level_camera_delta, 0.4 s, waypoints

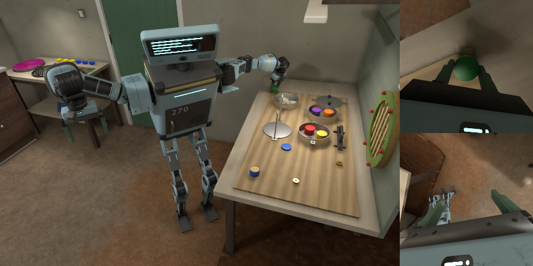R -449 544 789, 0 100 0, -92 0 -39, 110. L 502 916 1819, -14 97 21, 84 1 54, 55. Base. Camera 973, -4 58 81, 100 7 0

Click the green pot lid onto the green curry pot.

R499501499500500500500 L495440506500500500490 B500500500
